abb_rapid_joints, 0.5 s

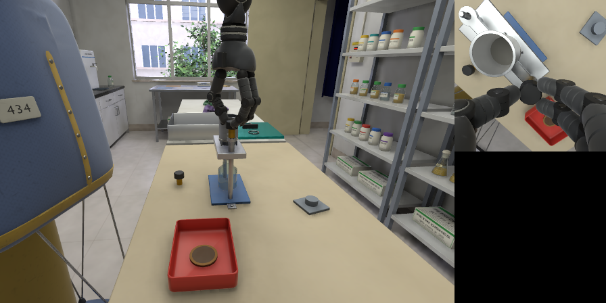R joints 149 -3 -120 117 -34 38 -121, 507 190 238, 0 0 -100, 91 -42 0, 20, tips 0 -24 176, 15 18 177, -15 19 177. Torso joints 557. Base. Camera 626 -398 368, -20 92 -34, 97 22 2
MoveAbsJ [148.7,-2.6,-120.0,117.4,-33.5,38.2,-121.0], vmax, fine, tool0;
g_MoveTo 20.3;
Set_thumb [0.0,-24.3,175.7];
Set_index [15.2,18.1,176.8];
Set_middle [-15.2,18.9,176.5];
Set_torso [557.3];
Set_base [0.0,0.0,0.0];

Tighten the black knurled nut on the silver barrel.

MoveAbsJ [143.7,-0.2,-114.7,116.9,-42.6,37.0,-65.9], vmax, fine, tool0;
g_MoveTo 4.7;
Set_thumb [0.0,0.2,165.6];
Set_index [15.2,1.0,170.7];
Set_middle [-15.2,1.9,170.5];
Set_torso [558.2];
Set_base [0.0,-0.1,0.0];
